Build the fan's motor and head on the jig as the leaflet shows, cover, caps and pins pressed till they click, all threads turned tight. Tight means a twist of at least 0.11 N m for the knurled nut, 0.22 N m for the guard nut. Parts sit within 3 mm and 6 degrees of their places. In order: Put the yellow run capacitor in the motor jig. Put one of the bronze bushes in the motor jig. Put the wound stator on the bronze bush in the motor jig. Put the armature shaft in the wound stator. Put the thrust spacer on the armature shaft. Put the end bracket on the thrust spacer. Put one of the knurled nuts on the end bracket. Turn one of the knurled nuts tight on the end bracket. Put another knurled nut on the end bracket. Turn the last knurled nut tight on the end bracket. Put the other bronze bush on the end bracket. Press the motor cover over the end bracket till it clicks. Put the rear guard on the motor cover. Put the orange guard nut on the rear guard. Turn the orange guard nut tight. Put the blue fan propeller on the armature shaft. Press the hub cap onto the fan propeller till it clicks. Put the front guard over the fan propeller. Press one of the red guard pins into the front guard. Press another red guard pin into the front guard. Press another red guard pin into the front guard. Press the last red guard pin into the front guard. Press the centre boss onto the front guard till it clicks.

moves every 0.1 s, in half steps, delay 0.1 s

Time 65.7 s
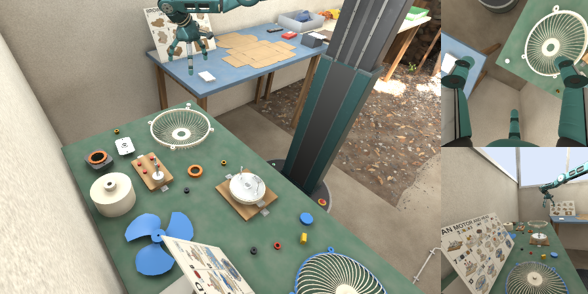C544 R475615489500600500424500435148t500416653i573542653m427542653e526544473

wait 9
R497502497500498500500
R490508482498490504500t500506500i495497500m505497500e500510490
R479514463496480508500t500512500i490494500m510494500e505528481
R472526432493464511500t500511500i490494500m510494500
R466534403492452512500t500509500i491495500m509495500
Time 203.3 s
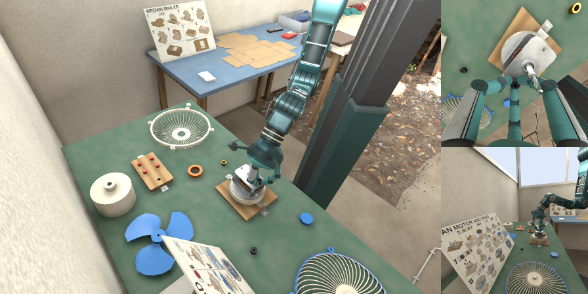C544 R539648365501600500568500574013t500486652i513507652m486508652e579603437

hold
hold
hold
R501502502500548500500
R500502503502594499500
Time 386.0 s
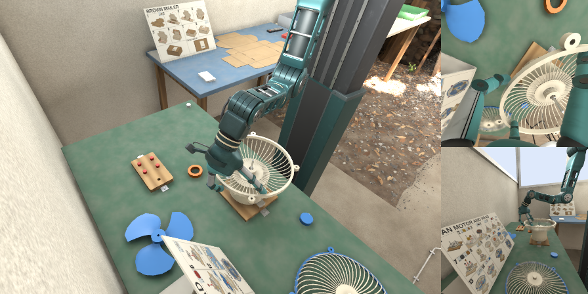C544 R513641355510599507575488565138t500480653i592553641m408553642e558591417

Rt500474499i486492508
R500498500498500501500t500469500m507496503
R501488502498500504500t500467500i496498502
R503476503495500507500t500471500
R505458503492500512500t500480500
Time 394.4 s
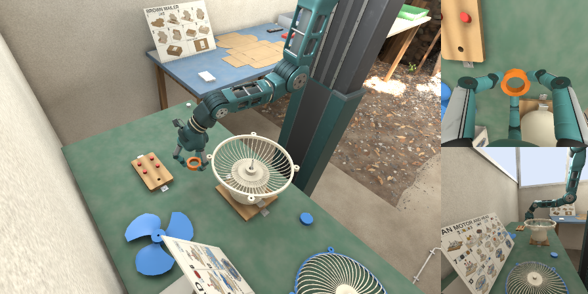C544 R486655390499600499598501521046t500470652i528516652m473516652e559592425

R476410421502522499500
R489410421499514498500
R522412430499496498500
R556416443500478500500
R586426462502462499500
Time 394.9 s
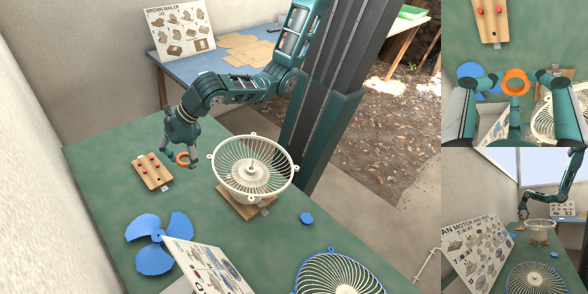C544 R485631371500600500599500512046t500470652i528516652m473516652e552590415

R601440478502456499500
R610454492499454498500
R616464502499456498500
R618472517500456497500
R617480525502454499500
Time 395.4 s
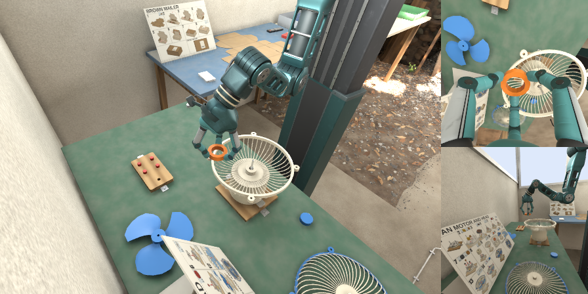C544 R513618367499600500588501548046t500470652i528516652m473516652e563592424

R603502527502458499500
R583528525500466497500
R551564517500478497500
R523590509
R507586502499496498500
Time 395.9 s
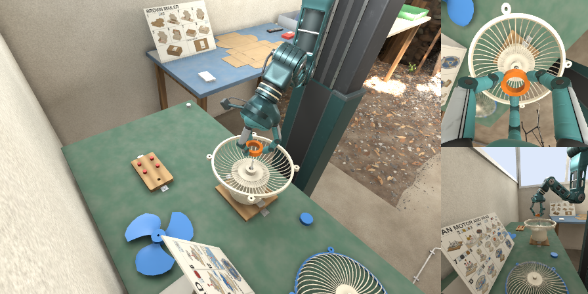C544 R533624373500600500570500571046t500470652i528516652m473516652e573592441

R502562499
R499532498
R500512500
hold
hold
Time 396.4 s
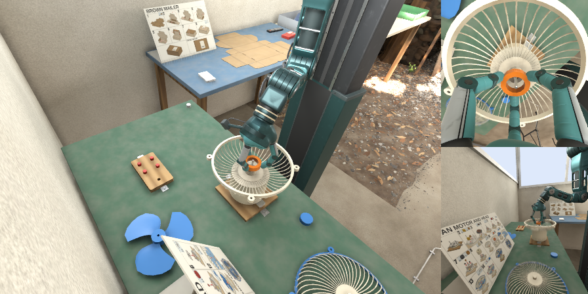C544 R534636373500600500570500572046t500470652i528516652m473516652e574591444

Rm514493495
hold
Rm514493495
Rm514494495
Rm514494495
R498504501m514494495
R498508501m514494495
R498512501m514494495
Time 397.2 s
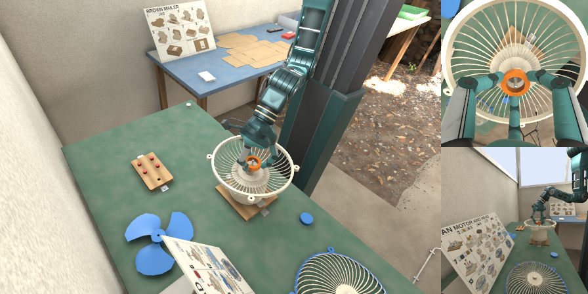C544 R533636373500600500570500572046t500470652i528516652m473516652e574591444

R499510498m514494495
R500510500m514494495
R500510500m514494495
R500512500m514494495
R500510500m514494495
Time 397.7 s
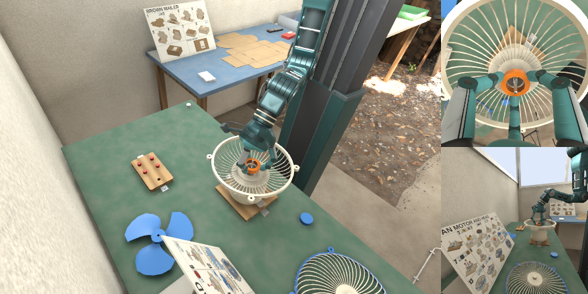C544 R533639373500600500570500572046t500470652i528516652m473516652e574591444

R500510500m514494495
R500510500m514494495
R500510500m514494495
R500510500m514494495
Rm514494495
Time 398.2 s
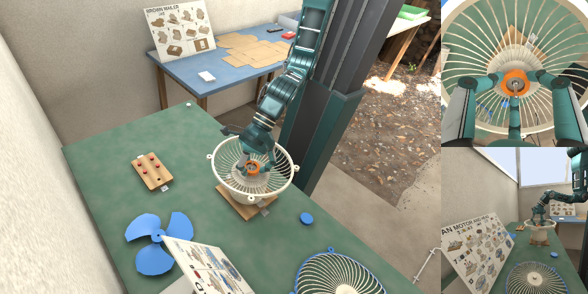C544 R533642373500600500570500572046t500470652i528516652m473516652e574591444

Rm514494495
Rm514494495
Rm514494495
R500500500500508500500m514494495
R498500501500542500500m515494495
R500502503502580499500m514494495
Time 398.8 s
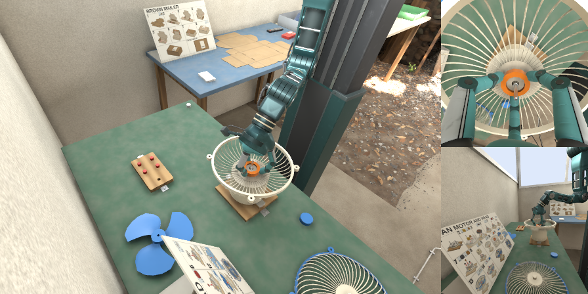C544 R533642373500600500577500563046t500470652i528516652m473516652e574591444

R500502503502606499500m514494495
R500502503501618502500m515494495
R500500503501624502500m515494495
R501500504500626500500m515494495
R501500504500596500500m515494495
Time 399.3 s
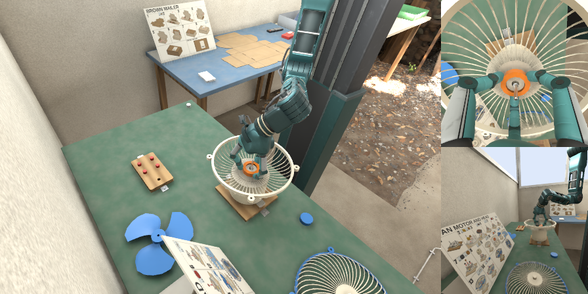C544 R533642373500600499594500467046t500470652i528516652m473516652e568592431

R501500502502548499500m515494495
R501500502m515494495
R501500502502500499500m515494495
Rt500510497m514494495
R501500502500500500500t500505499i493496498m507497498
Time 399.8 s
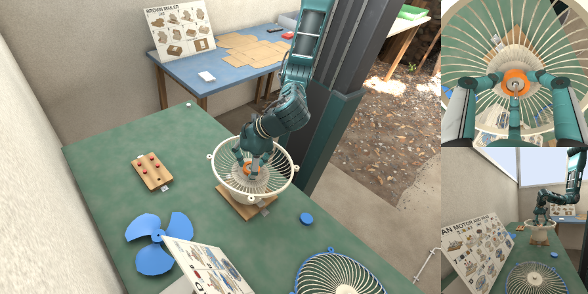C544 R533642373500600500585500448046t500470652i528516652m473516652e566592427

Rt500499500i500500501m500500501
Ri501501500m499500500
Rt500498500i501501500m499501500
Ri502501499m498501499
Rt500497500i503502500m498501500
Rt500494500i504503500m495503500
hold
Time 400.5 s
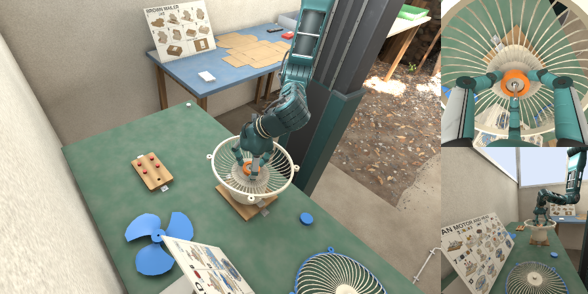C544 R533642373500600500585500448055t500465653i531518652m469518653e566592427

Rm498501500
hold
R502490499
R503474497
R503472497
R500484500
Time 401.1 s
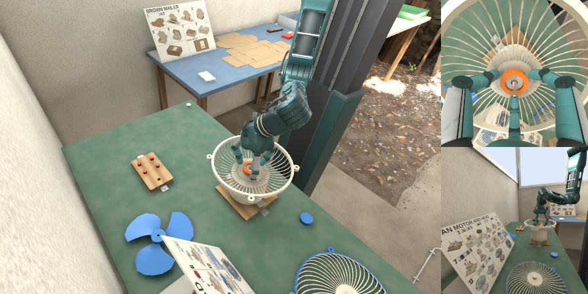C544 R534639373500600500585500448060t500462653i533519652m466519653e566592426

hold
hold
R500500500500492500500t500501500
R500500497500450500500t500507500i495497500m506497500
R502500499500404500500t500512500i490494500m510494500
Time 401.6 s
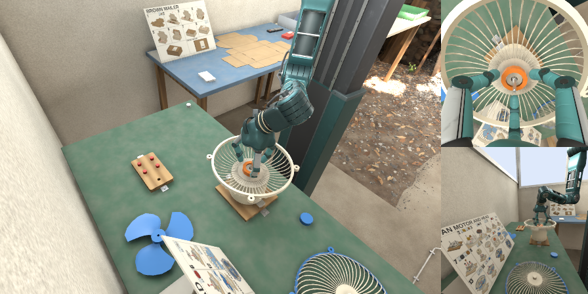C544 R534638373500600500588500452060t500462653i533519652m467519653e567592428

R501500502500378500500t500513500i490494500m511494500
R500500503500376500500t500512500i490494500m511494500
R498500501499380498500t500506500i494497500m505497500
R499498498497388500500t500504500i496498500m505497500
R497498497496422501500i499500500m502499500
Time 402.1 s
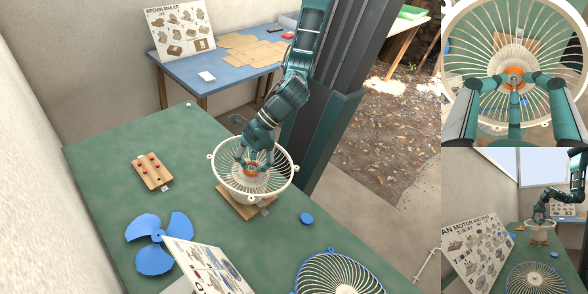C544 R534638373501600501585499552030t500478653i521512652m479512653e573591443

R499500498497464503500t500505498i495497498m506497497
Rt500501500i497498500m502499500
hold
Rt500498501i500500501
hold
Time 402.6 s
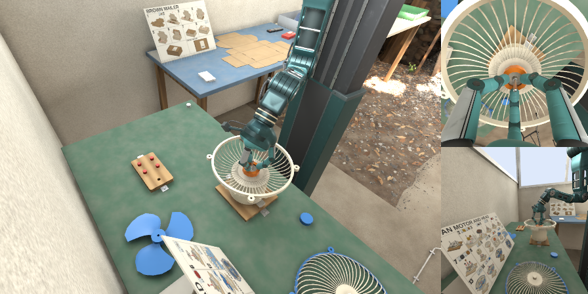C544 R534638373500600500570501572024t500480653i518510652m483510653e574591445

Rt500499500m499500500
R500506500t500498500i502501500m498501500
R501514502502502499500
R503518503502530499500
R504520505502570499500
R502522506502600499500
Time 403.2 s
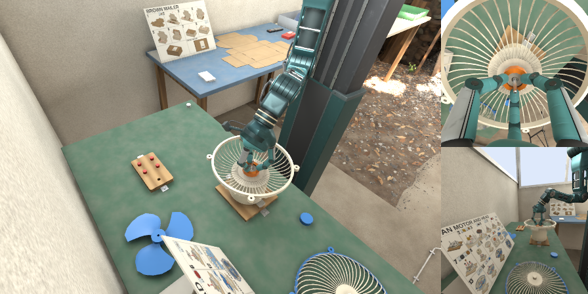C544 R534639373500600499584501555026t500478652i518511652m482510652e573591443

R502522506503616497500t500499500m498501501
R503518503503624497500
R503512503503628497500t500498501i502501502m497502501
R501504502503592497500i503502502m498501501
R501496502503500497500t500503499i496498499m505497498
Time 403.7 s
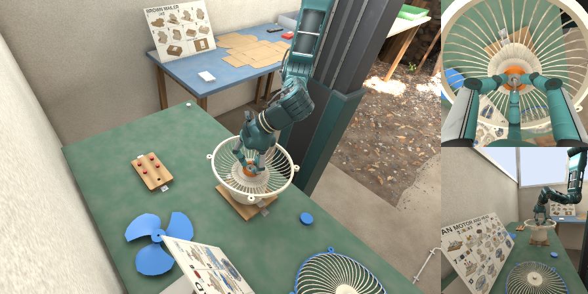C544 R534639373499600499592500460026t500478652i518510652m481511652e567592429

R501492502502416499500t500509497i490494495m512493495
R501492502500380500500t500500501i501501500m499501500
R500496503500378500500t500497502m495503502
R500506503500382500500
R500514500498400501500
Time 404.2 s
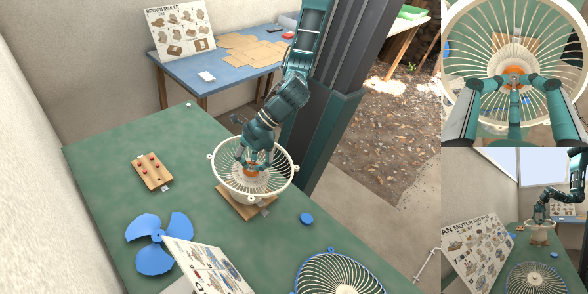C544 R534638373501600501588499548026t500479653i518511652m482510652e572592442

R499516498497476503500t500499500
R501520502499554498500
R503522503502602499500t500497501i500500501
R503520503502620499500t500497501
R501516502502626499500m499501502
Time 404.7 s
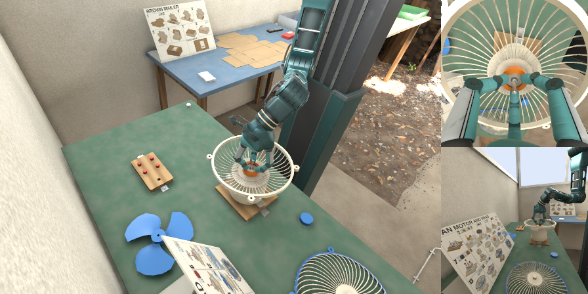C544 R534639373499600499600501501025t500479651i518511651m482511651e570592438

R500508500503628497500t500496502m498501502
R500500500503568497500i501501502
R500494500503472500500i502501502
R498492501500402500500
R500494503500378500500
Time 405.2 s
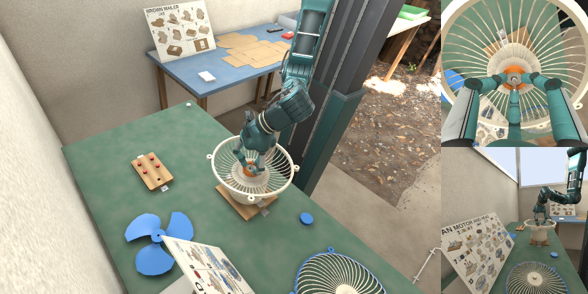C544 R534638373501600500600499492030t500476653i520511653m480511653e568592434

R500500503500378500500t500501499i500500499m500500499
R500510503498384501500t500502499
R497514500498420501500
R500516500498500501500
R503520503500570500500
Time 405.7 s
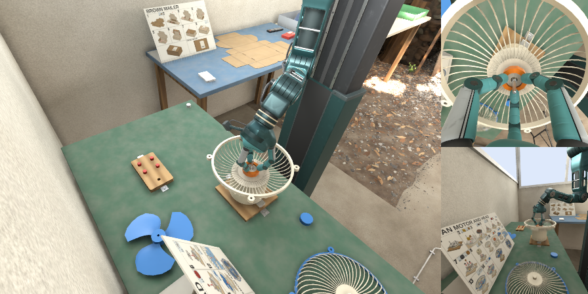C544 R534639373499600500580500560027t500478652i519511652m481511652e573591444

R503522503500610497500i500500501m500500501
R503520503500624497500
R501514502503628497500
R500508500503618497500
R500500500504540499500t500499501i501501502
